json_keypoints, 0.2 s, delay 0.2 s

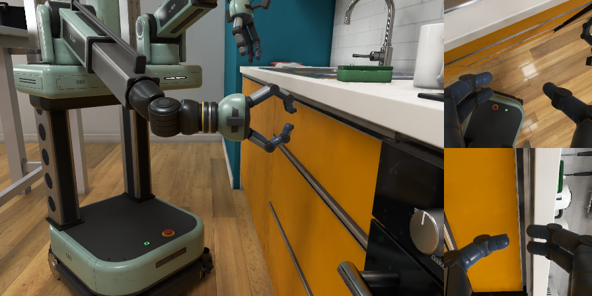R 790 -93 794, 71 71 -1, 0 0 100, 20, tips 0 -19 129, 12 18 131, -12 18 131. L 540 83 916, 32 -5 -95, 29 -94 15, 65, tips 0 42 142, 12 -41 143, -12 -41 143. Camera 1109 -650 902, -65 72 -26, 74 67 1
{"right": {"points": [705.4, -177.8, 794.9, 790.3, -93.1, 774.3, 790.4, -93.0, 814.2], "thumb": [0.0, -19.1, 129.4], "index": [11.5, 17.9, 130.7], "middle": [-11.5, 17.9, 130.7]}, "left": {"points": [501.6, 89.5, 1029.4, 552.3, 42.7, 922.4, 527.4, 123.2, 909.3], "thumb": [0.0, 41.7, 141.7], "index": [11.5, -40.6, 142.6], "middle": [-11.5, -40.9, 142.8]}}

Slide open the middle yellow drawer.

{"right": {"points": [705.6, -178.0, 780.9, 790.5, -93.3, 760.3, 790.6, -93.2, 800.3], "thumb": [0.0, -19.4, 129.4], "index": [11.5, 18.2, 130.8], "middle": [-11.5, 18.2, 130.8]}, "left": {"points": [501.8, 89.4, 1016.3, 552.5, 42.4, 909.3, 527.5, 123.2, 896.2], "thumb": [0.0, 41.8, 141.6], "middle": [-11.5, -40.9, 142.7]}}
